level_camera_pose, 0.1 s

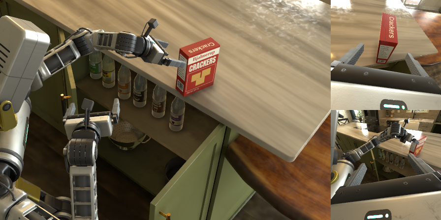R -133 905 940, 3 22 98, 98 -19 2, 110. L 91 1010 1324, 76 50 43, 49 0 -87, 110. Camera 2117, 4 69 72, 100 -6 0
R467726485503522598598481502110 L523753581576550543549500413110

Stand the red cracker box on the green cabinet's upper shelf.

L530757585575550545551500414110
